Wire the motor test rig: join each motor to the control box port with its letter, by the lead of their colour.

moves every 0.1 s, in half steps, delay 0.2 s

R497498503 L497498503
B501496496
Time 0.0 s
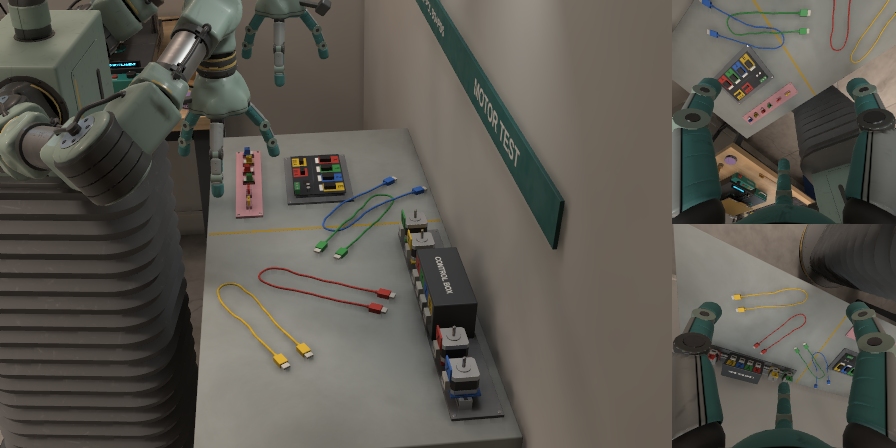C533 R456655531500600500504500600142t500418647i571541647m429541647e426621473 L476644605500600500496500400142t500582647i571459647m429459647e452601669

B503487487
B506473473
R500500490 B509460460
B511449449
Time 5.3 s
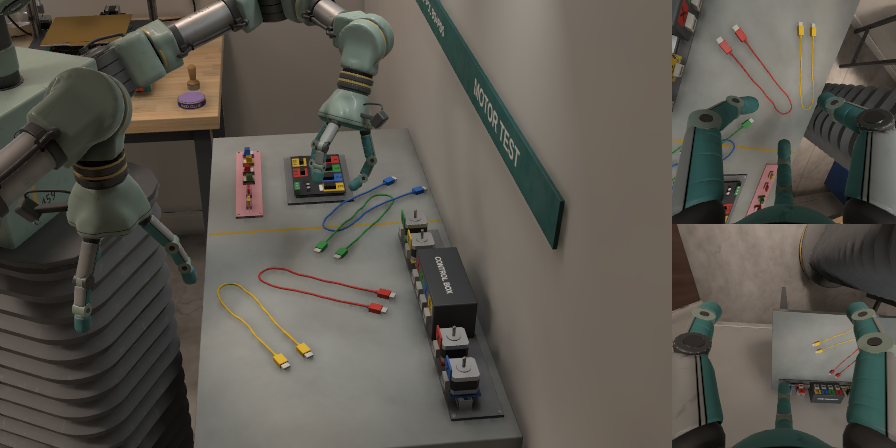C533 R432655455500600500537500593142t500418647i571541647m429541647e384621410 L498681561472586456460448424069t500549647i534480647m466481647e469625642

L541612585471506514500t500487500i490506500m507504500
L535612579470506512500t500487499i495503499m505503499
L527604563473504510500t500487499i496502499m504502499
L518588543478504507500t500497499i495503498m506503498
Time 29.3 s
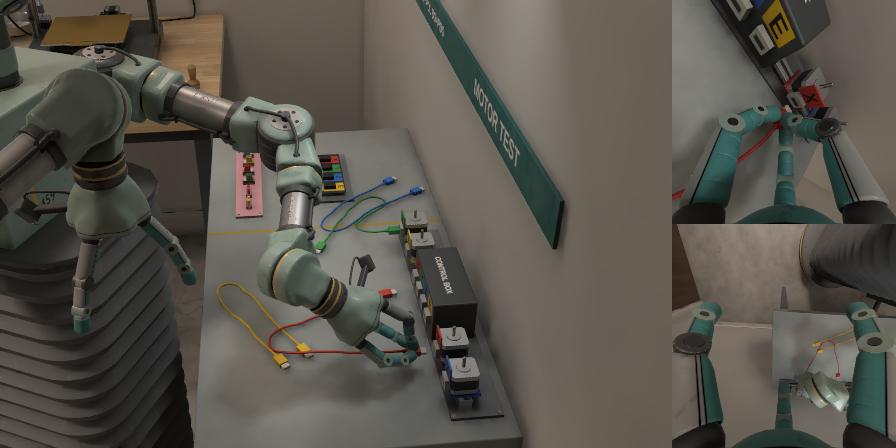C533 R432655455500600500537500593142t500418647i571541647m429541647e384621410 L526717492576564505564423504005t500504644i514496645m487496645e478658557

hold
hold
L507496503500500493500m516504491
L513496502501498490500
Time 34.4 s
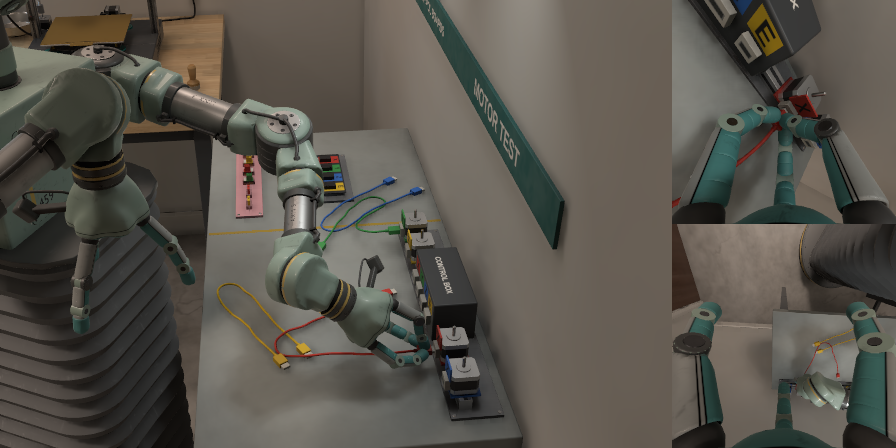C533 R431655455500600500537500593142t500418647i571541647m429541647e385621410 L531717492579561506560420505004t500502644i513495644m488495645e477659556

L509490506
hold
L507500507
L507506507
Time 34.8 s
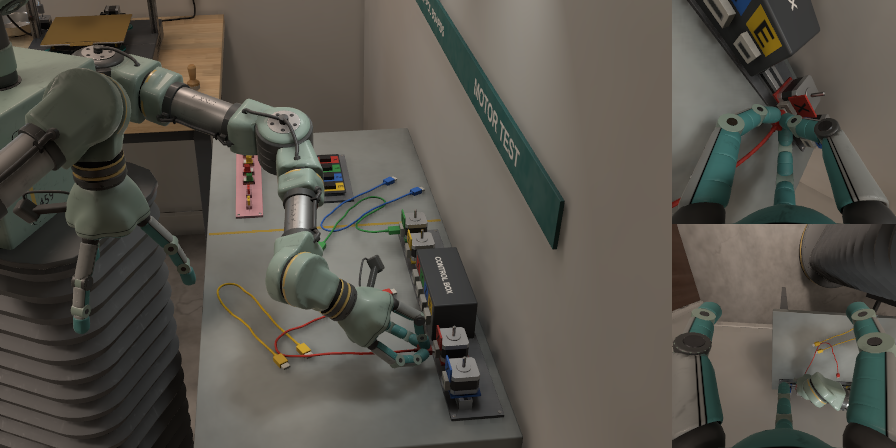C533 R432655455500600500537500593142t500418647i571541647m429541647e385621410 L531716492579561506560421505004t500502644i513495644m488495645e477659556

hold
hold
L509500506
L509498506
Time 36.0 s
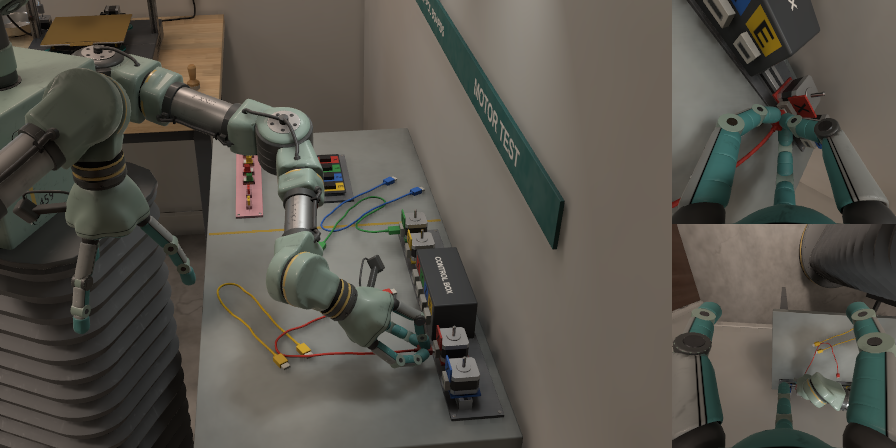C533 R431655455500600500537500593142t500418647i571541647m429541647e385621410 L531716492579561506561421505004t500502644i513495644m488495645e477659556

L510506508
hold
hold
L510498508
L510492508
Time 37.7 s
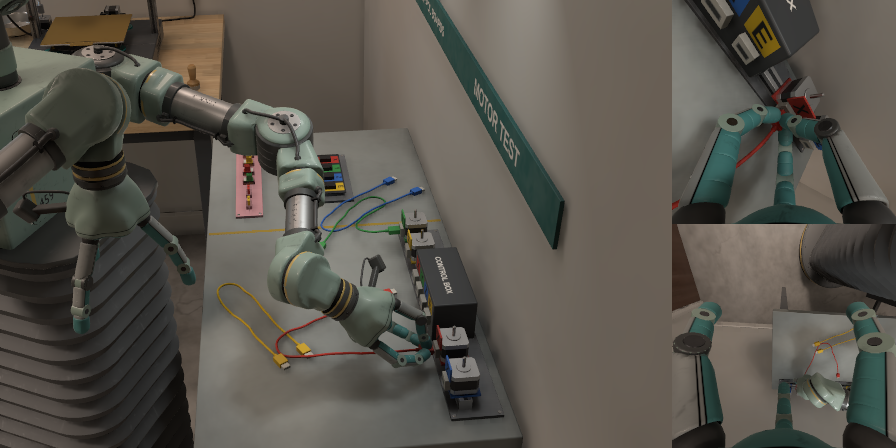C533 R432655455500600500537500593142t500418647i571541647m429541647e385621410 L532716492579561506560421505004t500503644i513495644m488495645e477660556

hold
hold
L507500507
L507496507
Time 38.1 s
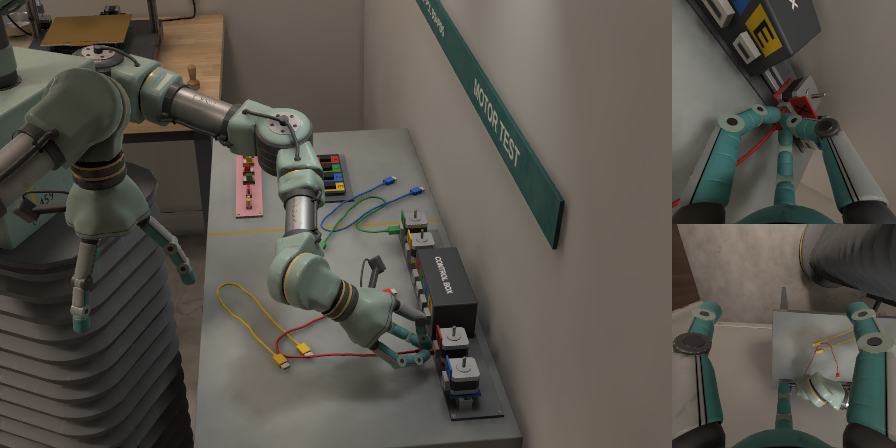C533 R431655455500600500537500593142t500418647i571541647m429541647e384621410 L532717492579561506560420505004t500503644i513495644m488495645e477660556

hold
hold
hold
L509498506
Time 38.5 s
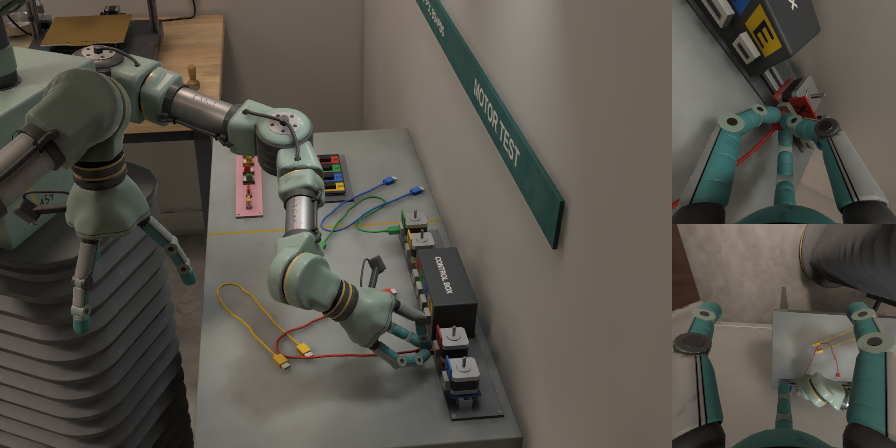C533 R431655455500600500537500593142t500418647i571541647m429541647e384621410 L532717492579561506560420505004t500503644i513495644m488495645e477660556

L510498508
L511498507
hold
hold
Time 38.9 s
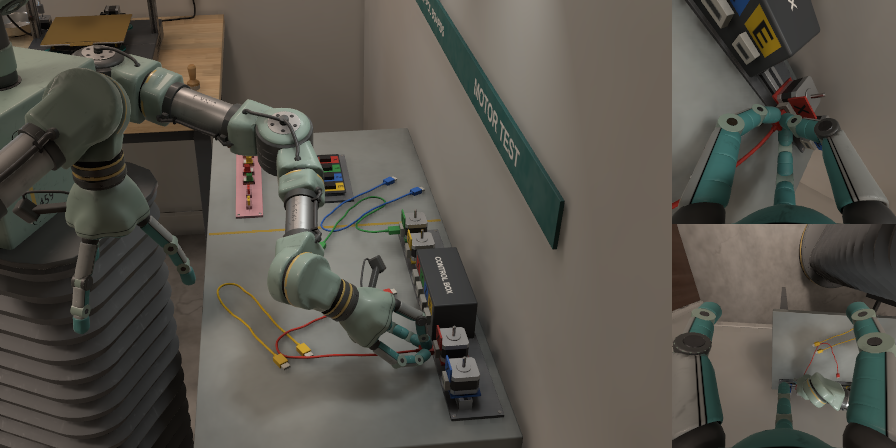C533 R431655455500600500537500593142t500418647i571541647m429541647e385621410 L532717492579561506560420505004t500503644i513495644m488495645e477660556

hold
hold
L510496508
L509494506
hold
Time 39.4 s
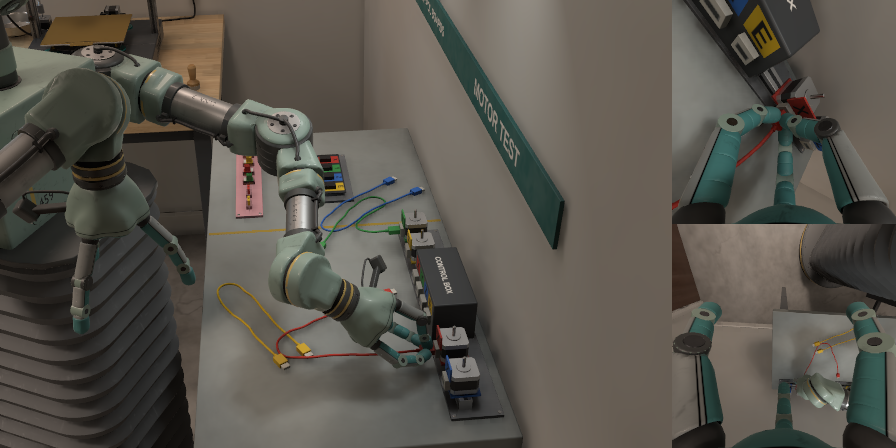C533 R431655455500600500537500593142t500418647i571541647m429541647e385621410 L532717492579561506560421505004t500503644i513495644m488495645e477660556

hold
L507500507
L507504507
hold
hold
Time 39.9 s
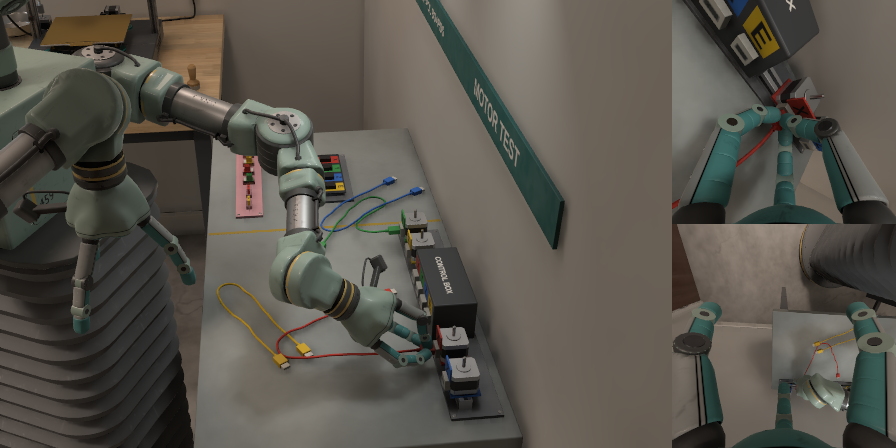C533 R431655455500600500537500593142t500418647i571541647m429541647e385621410 L532716492579561506561421505004t500502644i513495644m488495645e477660556

L509496506
L509492506
hold
hold
L507498507
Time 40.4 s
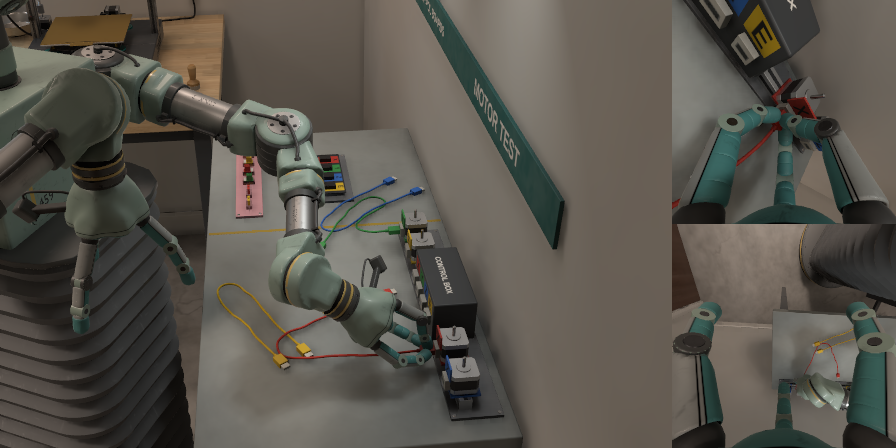C533 R431655455500600500537500593142t500418647i571541647m429541647e384621410 L532717492579561506560420505004t500503644i513495644m488495645e477660556

L507502507
L509504506
hold
L509500506
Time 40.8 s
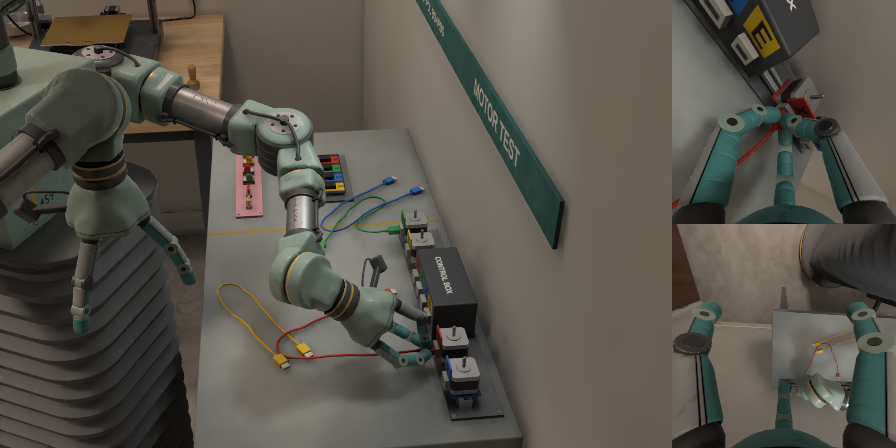C533 R431655455500600500537500593142t500418647i571541647m429541647e384621410 L532717493579561506560420505004t500502644i513495644m488495645e477660557

L509498506
hold
hold
hold
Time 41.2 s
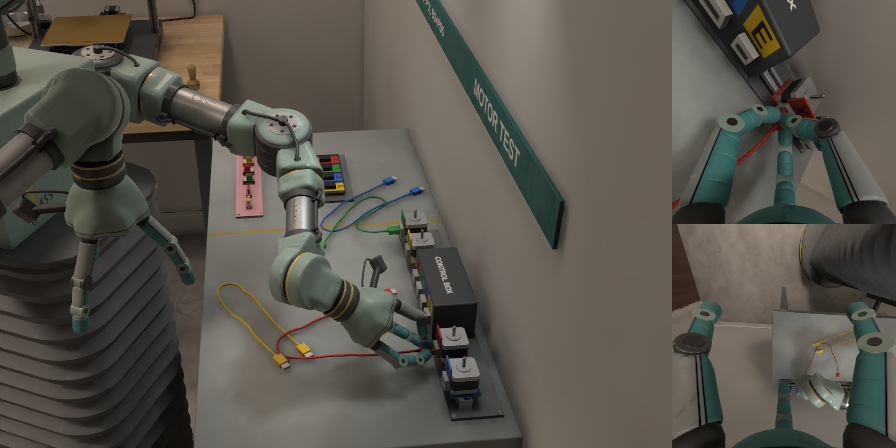C533 R431655455500600500537500593142t500418647i571541647m429541647e385621410 L532717492579561506560420505004t500503644i513495644m488495645e477660556

L503496505i477506487m523507486
L497496502t500499500i479505489m521506488
L494496501i481505490m519505489e497494492
L494496501t500499500i482504491m518505490
L494496501t500499499m517504491
Li483503491
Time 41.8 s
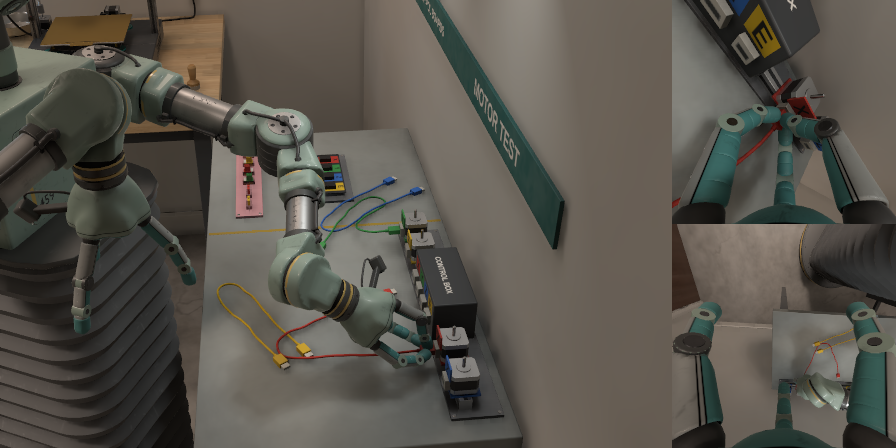C533 R432655455500600500537500593142t500418647i571541647m429541647e385621410 L532717492579560506560420505005t500503644i514495645m488495645e477660556

Li483503492m516504492
Lt500499500i484503492
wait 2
Lt500500499i492501496m508502496
Li499500500m501500500
Lt500502500i501499500m499499500
Lt500503500i502498500m498498500
Lt500504501i502498500m497498500
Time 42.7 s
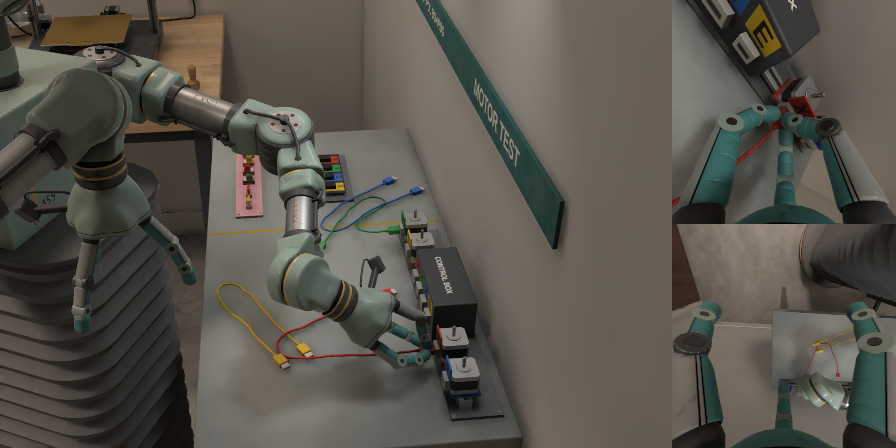C533 R432655455500600500537500593142t500418647i571541647m429541647e384621410 L532717492580560506560420505007t500504644i515495645m487495645e477659556

L498496504t500512501i505495500m494496500
Lt500512502i506494501m495496501
Lt500510501i504495501m498497501
Lt500505501i500498501
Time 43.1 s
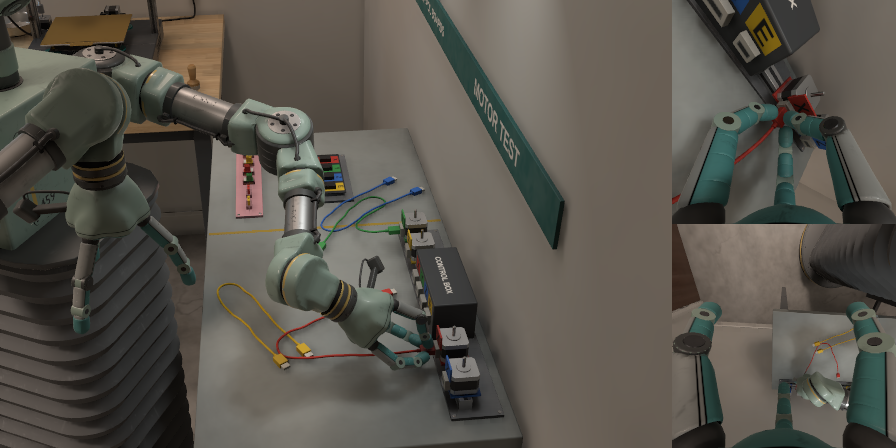C533 R432655455500600500537500593142t500418647i571541647m429541647e384621410 L531716492580560506560420505015t500510645i518493645m484493645e477659556

Lt500503500i497501500
L495496503
L485494502t500501500
L472484501i499500500
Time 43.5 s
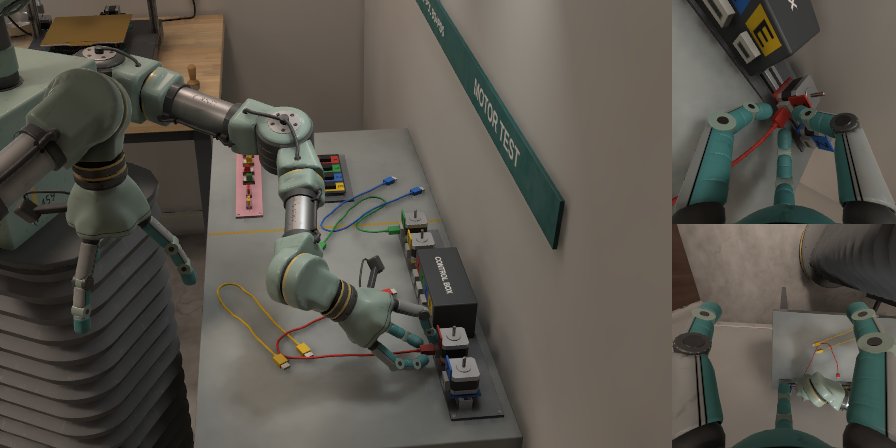C533 R432655455500600500537500593142t500418647i571541647m429541647e384621410 L531716492580560506560420505027t500520646i521489646m481490646e477659556

L461470501
L453450501
L451430500
L450426503501504502500
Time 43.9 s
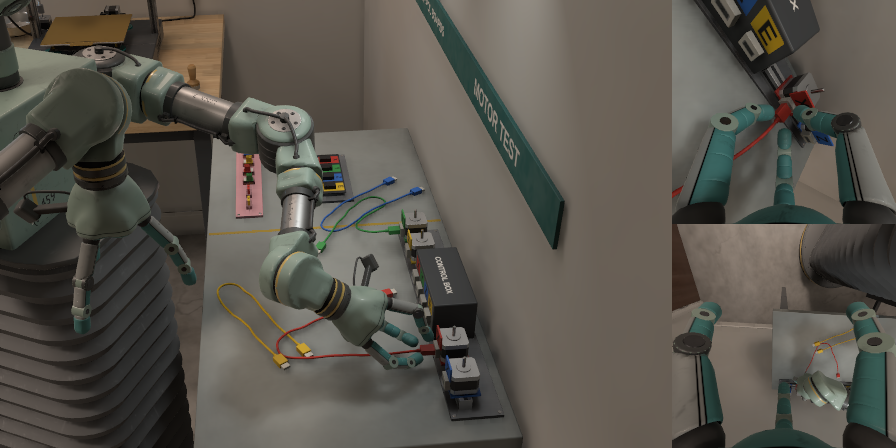C533 R432655455500600500537500593142t500418647i571541647m429541647e384621410 L529715492580560506560420505026t500521646i519490646m481490646e478658556

L451434512502514503500
L449456524503524508500
L442472536504534510500
L435484543502540511500
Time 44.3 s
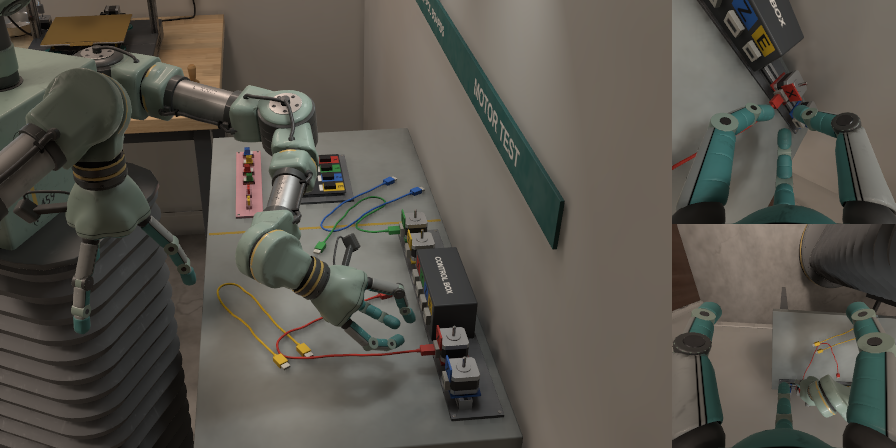C533 R432655455500600500537500593142t500418647i571541647m429541647e384621410 L522706492580560505560420504026t500521646i519489646m481490646e479651558

L428492547502544511500
L426500551501546509500
L423504550501546506500
L423508550501546506500
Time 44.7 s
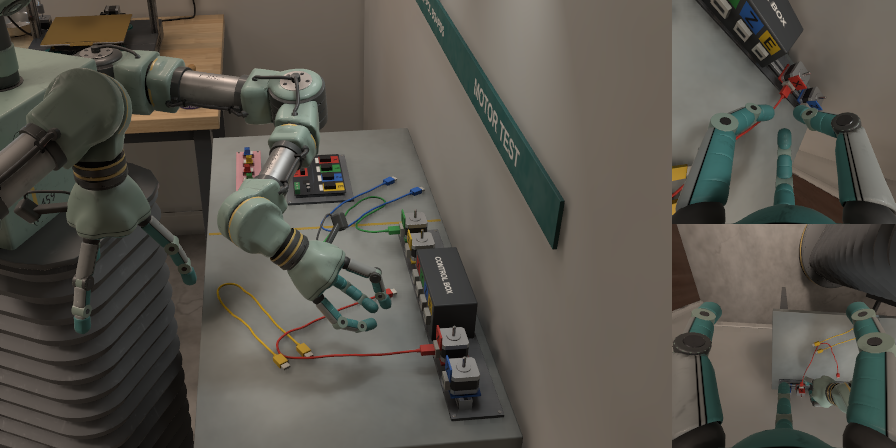C533 R432655455500600500537500593142t500418647i571541647m429541647e384621410 L512701496576564492564423491026t500521646i519489646m481490646e483647570

L423512550500546504500
L426514551500546504500
L426518548499546503500
L428520547498546501500
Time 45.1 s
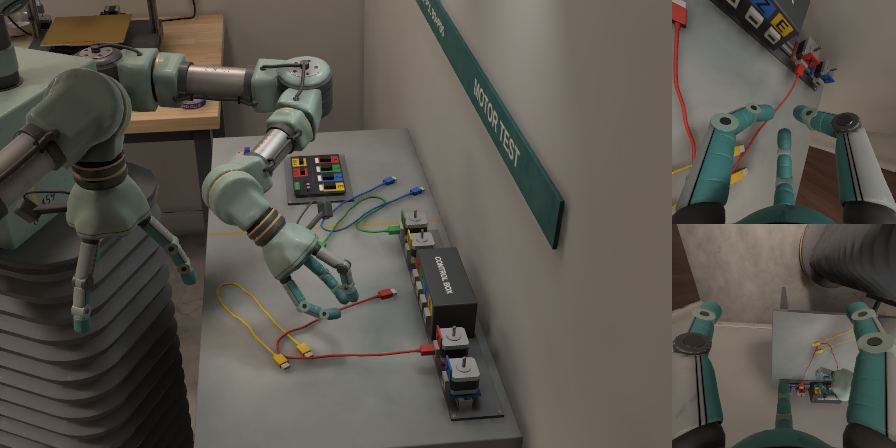C533 R432655455500600500537500593142t500418647i571541647m429541647e384621410 L499703504568567471561426473026t500521646i519489646m481490646e486648584

L429524544497548499500
L432528542496548498500
L436534537495546496500
L447538528495542496500
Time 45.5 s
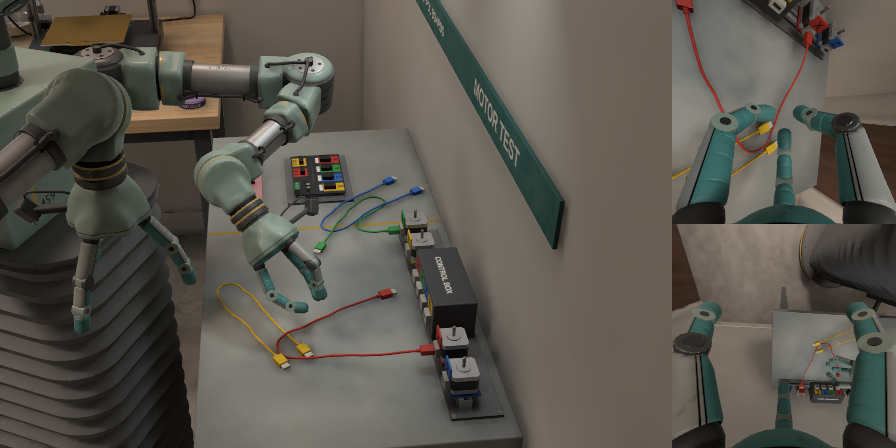C533 R432655455500600500537500593142t500418647i571541647m429541647e384621410 L487706511558568454553426458026t500521646i519489646m481490646e486652598

L459538518495536496500
L474534507496526498500
L488526500
L496518498
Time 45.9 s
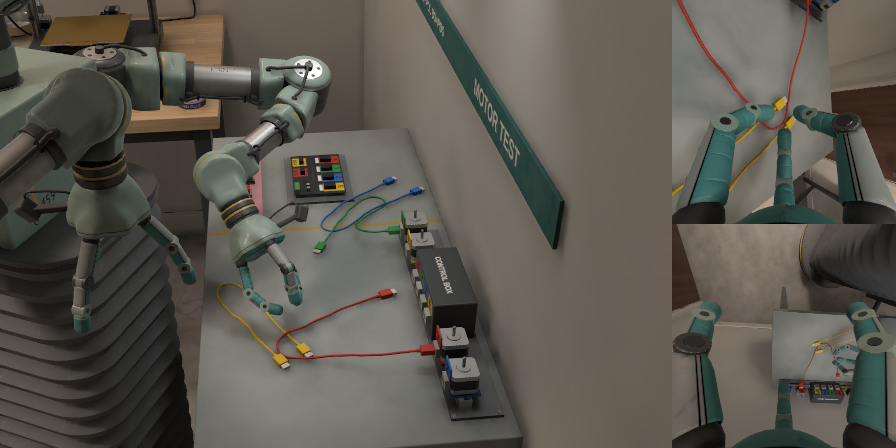C533 R432655455500600500537500593142t500418647i571541647m429541647e384621410 L478712516547565440540424449026t500521646i519489646m481490646e484659610

L500510496500502500500
hold
hold
hold
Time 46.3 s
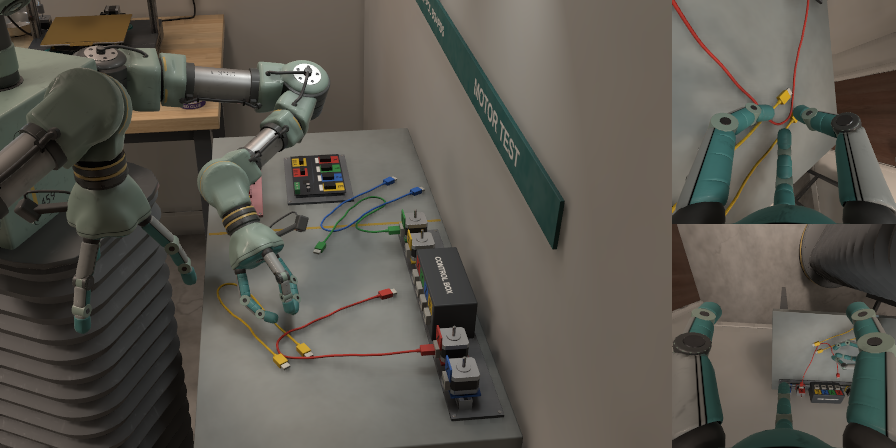C533 R432655455500600500537500593142t500418647i571541647m429541647e384621410 L477716515543564437536423447026t500521646i519489646m481490646e483662613

hold
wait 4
L505500490
L516504476
L529516459
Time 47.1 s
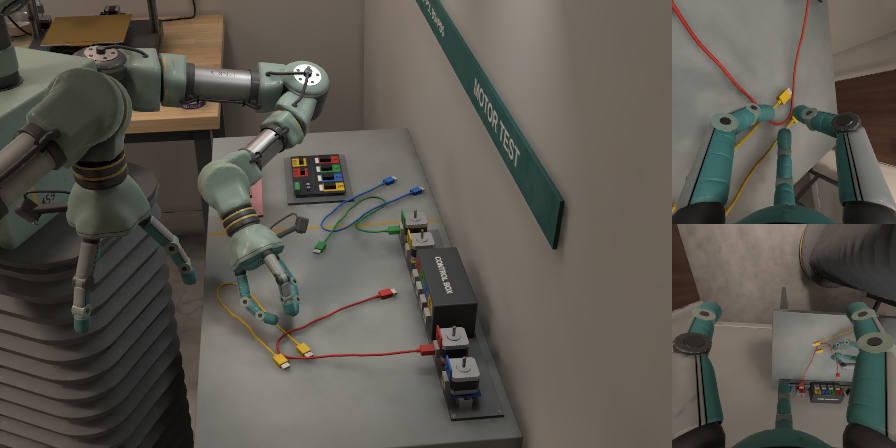C533 R432655455500600500537500593142t500418647i571541647m429541647e384621410 L477716515543564437536424447026t500521646i519489646m481490646e483662613

L537528449
L534538453
L526542465
L512538481
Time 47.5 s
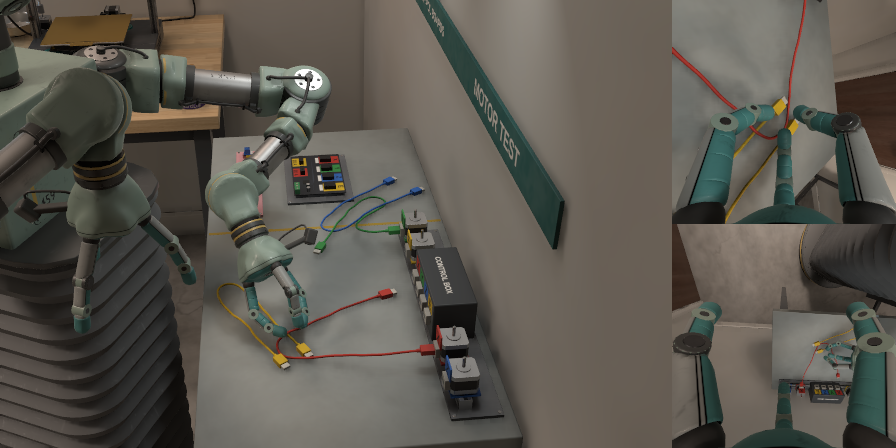C533 R432655455500600500537500593142t500418647i571541647m429541647e384621410 L481719508543565437536424447026t500521646i519489646m481490646e484663608

L505530492
hold
hold
Li500497501m500496501
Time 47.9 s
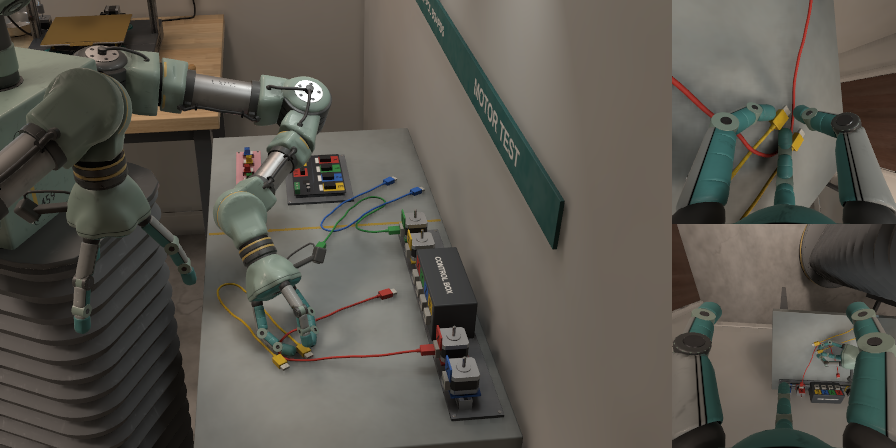C533 R432655455500600500537500593142t500418647i571541647m429541647e384621410 L484725505543564437536423447024t500521646i518492646m482492646e483666604

L500508500i500496502
Li500495502m500494501
Li500494502
Lt500496500i496498501m504498501
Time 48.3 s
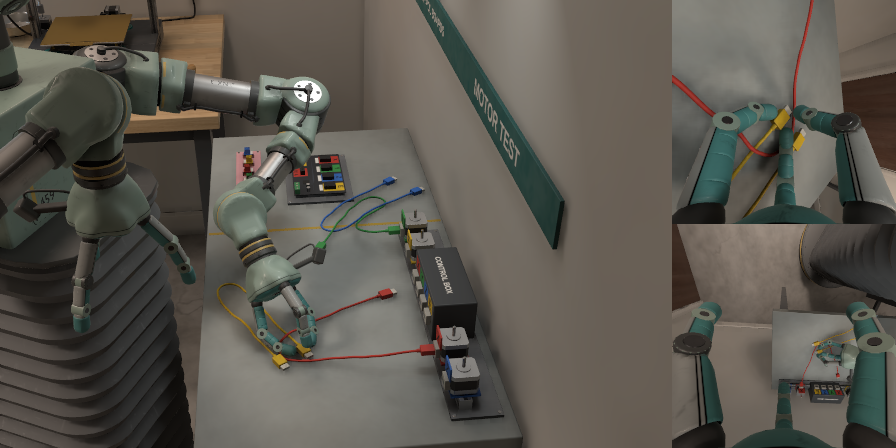C533 R431655455500600500537500593142t500418647i571541647m429541647e384621410 L484725505543564436536423447024t500521646i518493645m482493646e483667605

Li496499501m504499501
Lt500496500i496499501
Lt500496500i495499500m505499500
Lt500496500i499497500m501496500
Lt500496500
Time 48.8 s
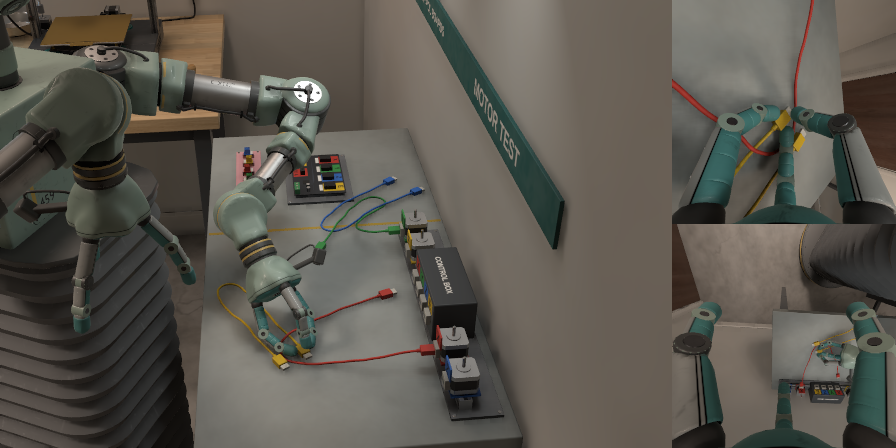C533 R432655455500600500537500593142t500418647i571541647m429541647e384621410 L484725505543564436536423447017t500517646i515495646m484495646e483667604

Lt500496500
Lt500496500i500496501
Lt500496500m500496501
Lt500496500
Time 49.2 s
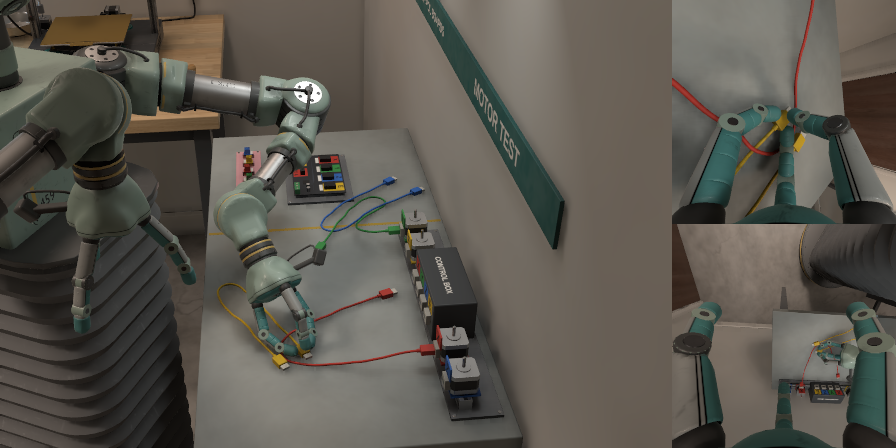C533 R432655455500600500537500593142t500418647i571541647m429541647e384621410 L484725504543564436536423447013t500512646i514495646m484495645e483667604

Lt500496500
Lt500496500
Lt500495500
Lt500497498i496499499m504498499
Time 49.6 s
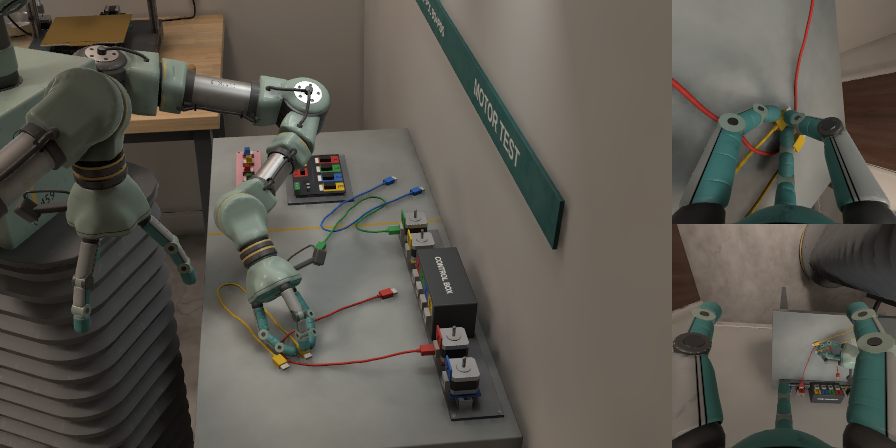C533 R432655455500600500537500593142t500418647i571541647m429541647e384621410 L484725505543564436536423447010t500508647i514495646m484495646e483667604

Lt500494496i491502497m509501497
hold
Lt500494497i491502497m510502497
Lt500494497i490503496m510502496
Lt500493496i489503495m511502495
Lt500492496m512502495
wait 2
L500496504500494500500t500491495i487504493m514504494
L504490507500486500500i486505493
L514486515500472500500
L525486522500462500500
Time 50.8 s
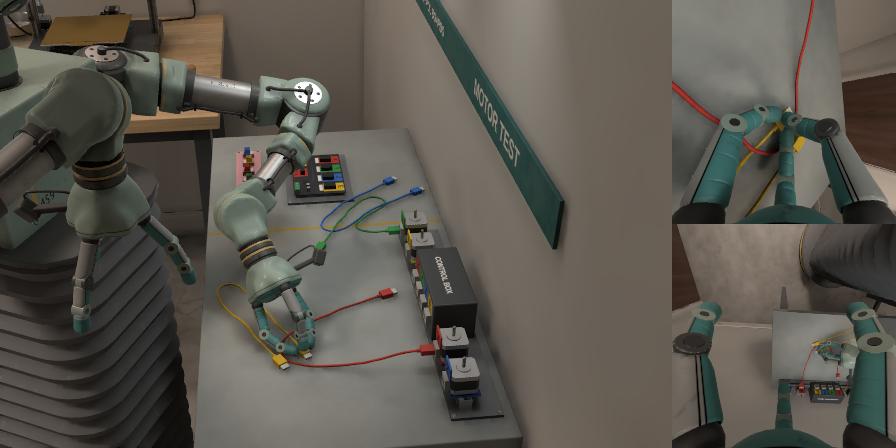C533 R432655455500600500537500593142t500418647i571541647m429541647e384621410 L484725504543564437536423447006t500504646i513496646m485496645e483667604

L540486527499454498500
L555486527499450498500m514505493
L571484527502450499500
L576478523502450499500
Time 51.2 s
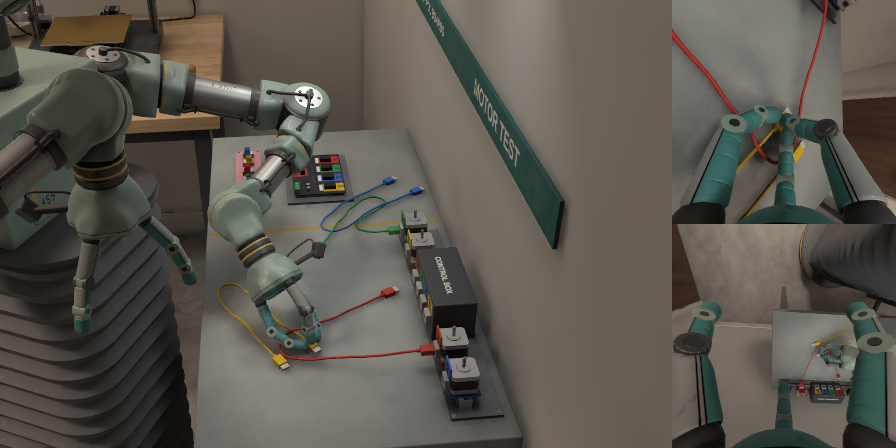C533 R432655455500600500537500593142t500418647i571541647m429541647e384621410 L488724507553564445545423454004t500502644i513495646m486495646e483669602

L563458518501458502500
L540442508501464502500e510462463
L529436501501466502500
L525448499501462502500
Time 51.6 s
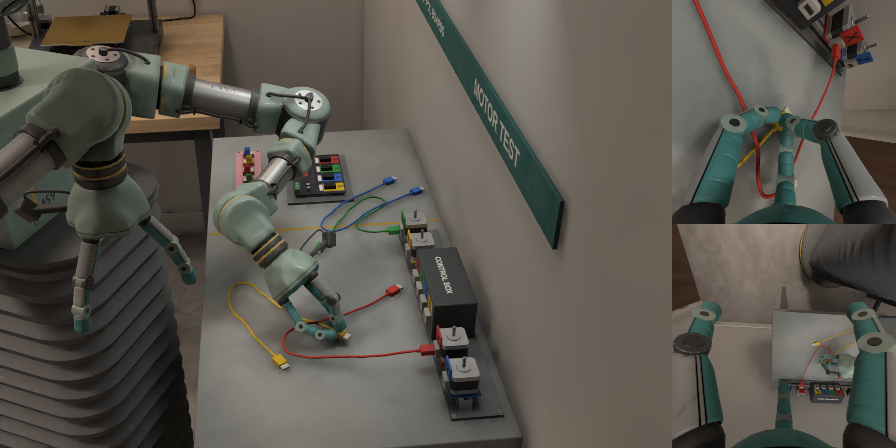C533 R432655455500600500537500593142t500418647i571541647m429541647e384621410 L499721511566565462556424468004t500502644i513495646m486495646e483669599

L532466499501458502500
L537482498501454502500
L544496499500454500500
L548504498500454500500
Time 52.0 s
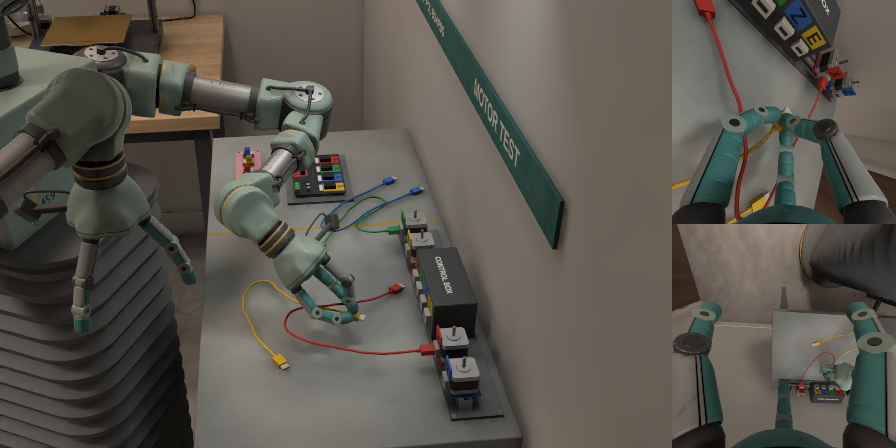C533 R432655455500600500537500593142t500418647i571541647m429541647e384621410 L504713512571565474561424477004t500502644i513495646m486495646e485663592

L558510499501454497500
L565516502501456497500
L566516504500464496500
L561516504500472496500
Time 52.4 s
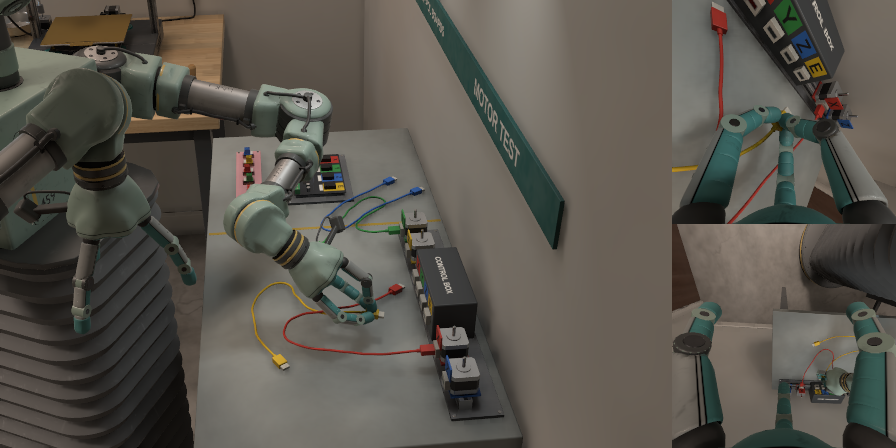C533 R432655455500600500537500593142t500418647i571541647m429541647e384621410 L513713512575566495566425495004t500502644i513495646m486495646e484663582

L548510505
L531506504
L517500504
L507498503
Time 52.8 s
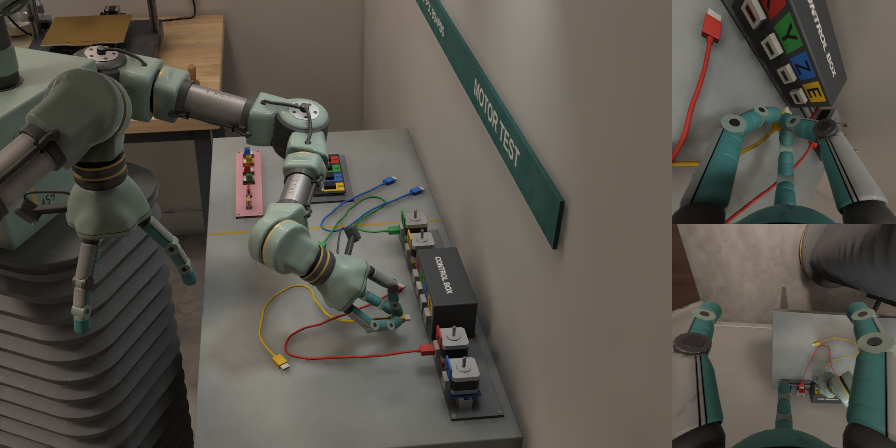C533 R432655455500600500537500593142t500418647i571541647m429541647e384621410 L522716512576564508564424506004t500502644i513495646m486495646e483665576

hold
hold
L499498503
hold
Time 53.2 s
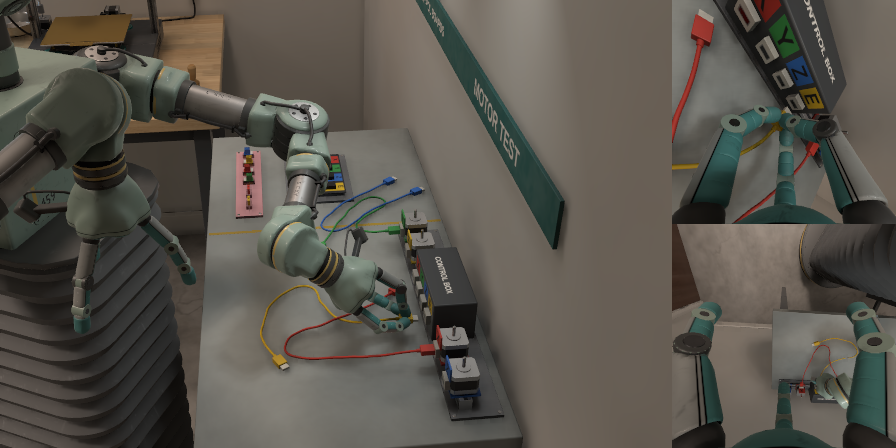C533 R432655455500600500537500593142t500418647i571541647m429541647e384621410 L525716512576564509564423507004t500502644i513495646m486495646e483665576

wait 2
L503496505500500496500
L509496506499502491500
L512496509
L514496508
L513496506501500497500
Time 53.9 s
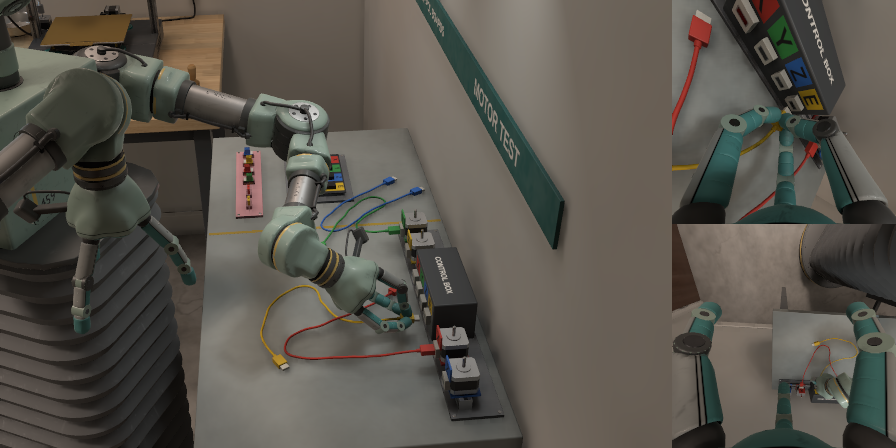C533 R432655455500600500537500593142t500418647i571541647m429541647e384621410 L526716512577563509562422507004t500502644i513495646m486495646e483665576

L512496504
hold
hold
hold
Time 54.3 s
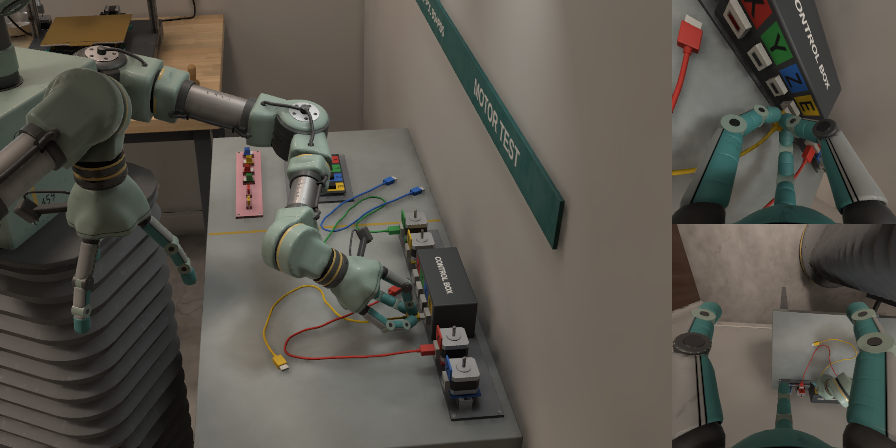C533 R432655455500600500537500593142t500418647i571541647m429541647e384621410 L528716513579561509560421507004t500502644i512495646m486495646e483665577

hold
L508498505t500490494i482509489m519508489
L510498505i480510488m520509488
Lt500490494
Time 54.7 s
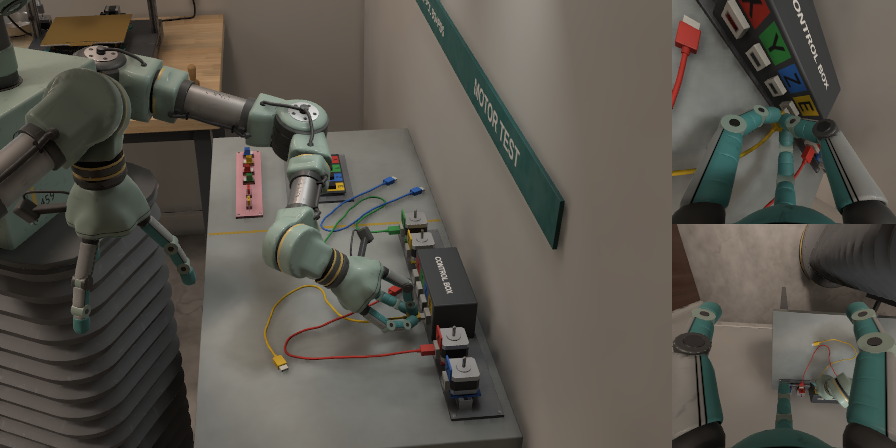C533 R432655455500600500537500593142t500418647i571541647m429541647e384621410 L529716513579561509560421506004t500501644i512495646m486495646e483665577

L508500505i480510487m520509488
L508500505
hold
L509500506
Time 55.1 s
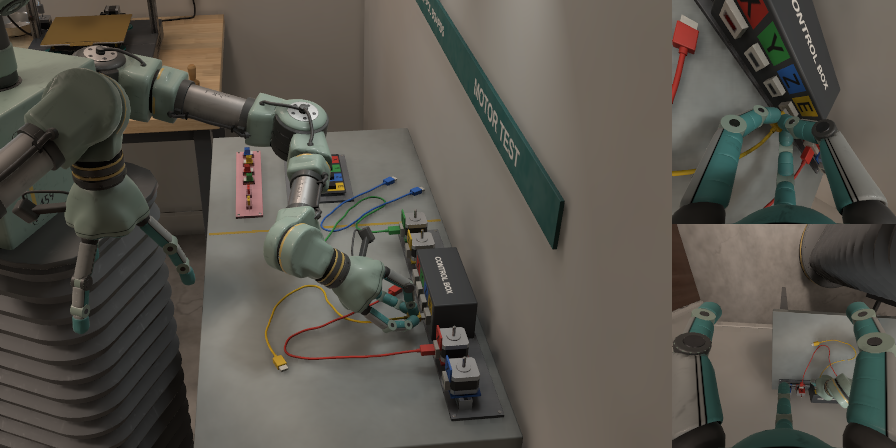C533 R431655455500600500537500593142t500418647i571541647m429541647e384621410 L529716513579561508561421507003t500500644i512494646m486495646e483665577

hold
hold
L507496507
L507494507
hold
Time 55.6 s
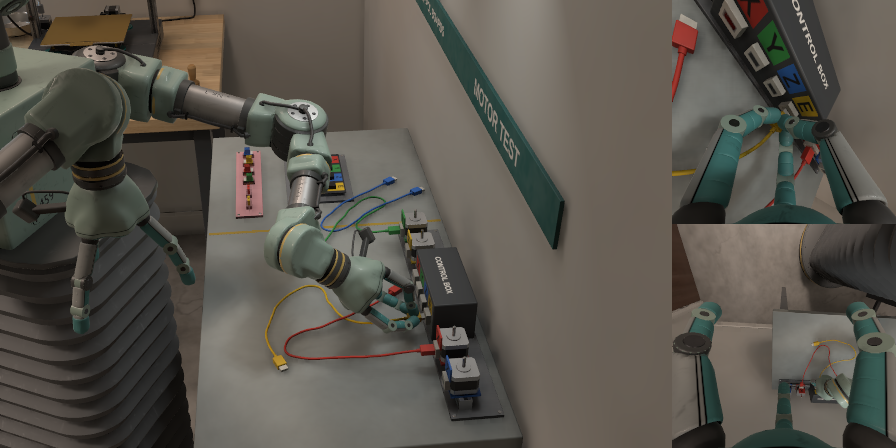C533 R431655455500600500537500593142t500418647i571541647m429541647e384621410 L529716513579561508561421507003t500500643i512494646m486495646e483665577

Lm521508488
L507502507
L507506507
L507508507
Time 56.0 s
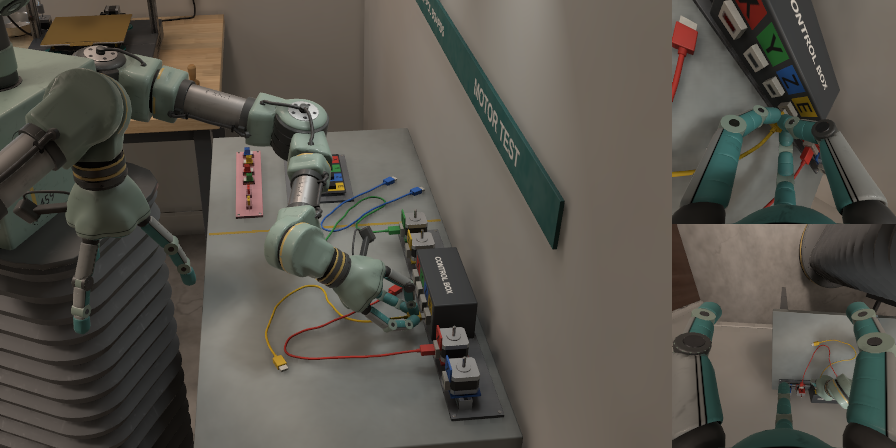C533 R432655455500600500537500593142t500418647i571541647m429541647e384621410 L529716513579561508561421507003t500500643i512494646m486495646e483665577

L507504507
L507498507
L507492507
hold
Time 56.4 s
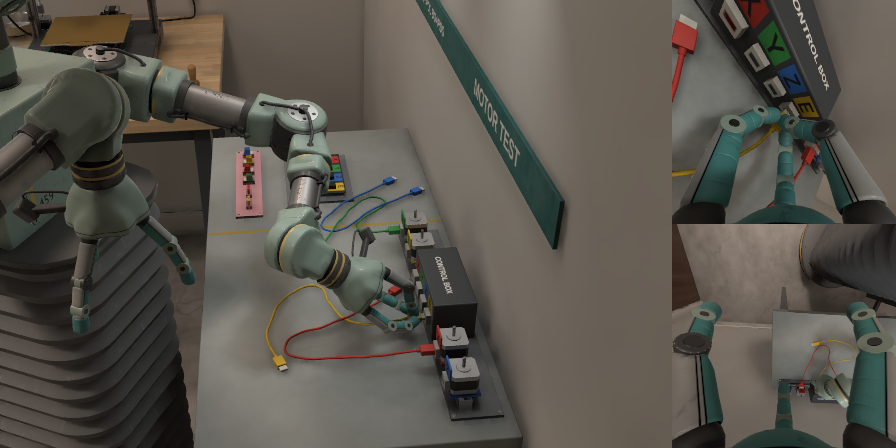C533 R431655455500600500537500593142t500418647i571541647m429541647e384621410 L529717513579561508560421507003t500500643i512494646m486495646e483666577

hold
L507500507
L507506507
L507508507
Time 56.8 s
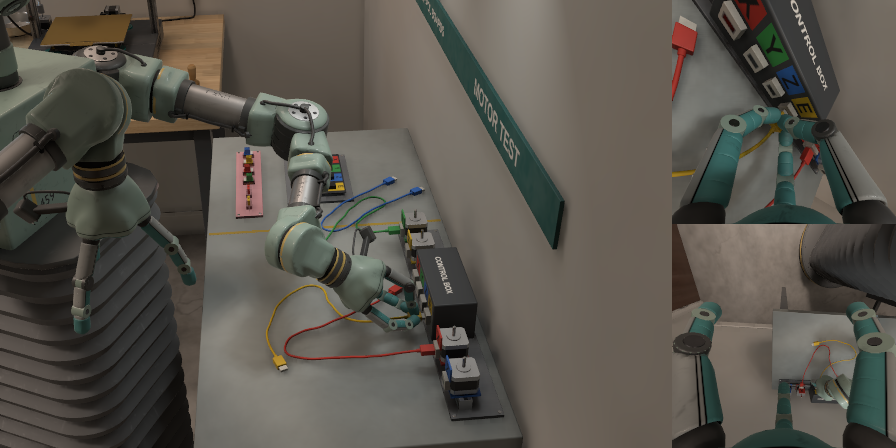C533 R432655455500600500537500593142t500418647i571541647m429541647e384621410 L529716513579561508561421507003t500500643i512494646m486495646e483665577

hold
L507498507
L507492507
Lt500492495
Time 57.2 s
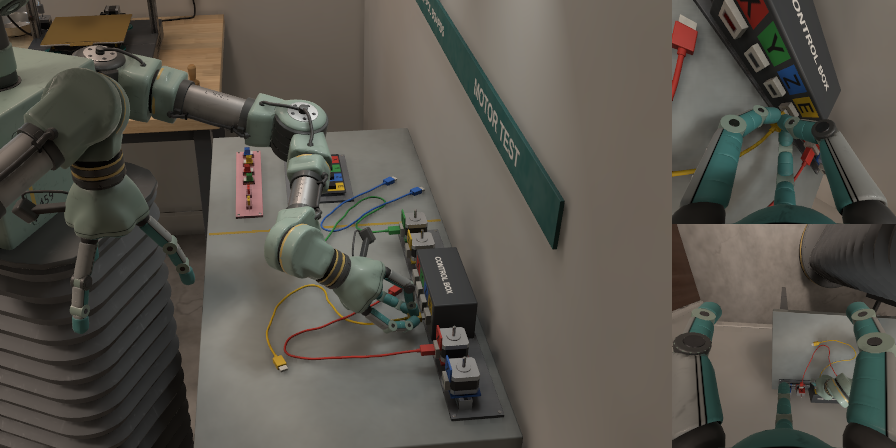C533 R431655455500600500537500593142t500418647i571541647m429541647e384621410 L529716513579561508560421507003t500500643i512494646m486495646e483666577

hold
L506500506
L506506506
hold
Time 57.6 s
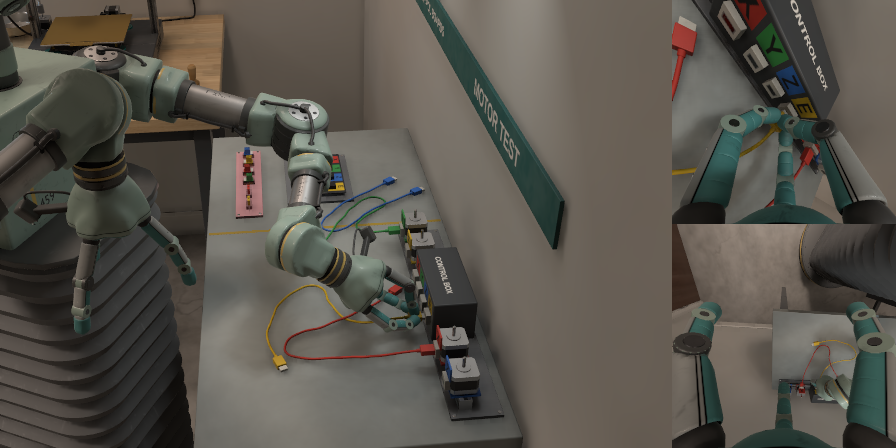C533 R432655455500600500537500593142t500418647i571541647m429541647e384621410 L530716513579561508561421507003t500500643i512494646m486495646e483665577

hold
L507502507
L507498507
hold
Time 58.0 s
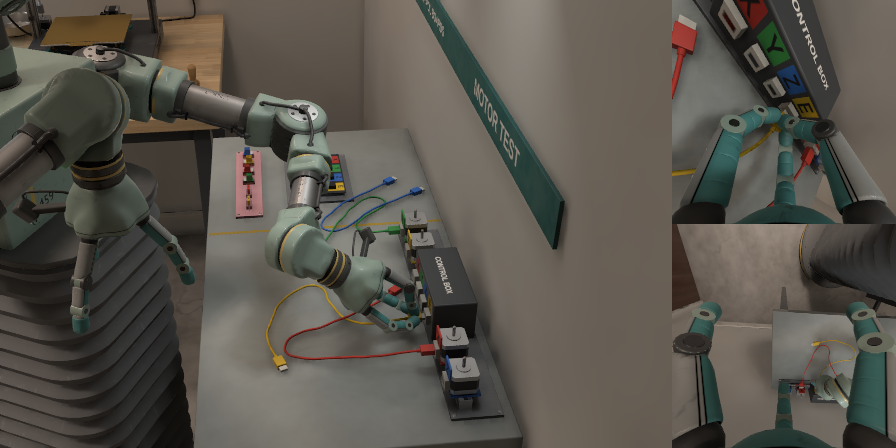C533 R431655455500600500537500593142t500418647i571541647m429541647e384621410 L529716513579561508560421507003t500500643i512494646m486495646e483666577

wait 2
L507496507
L509492506
hold
L509494506
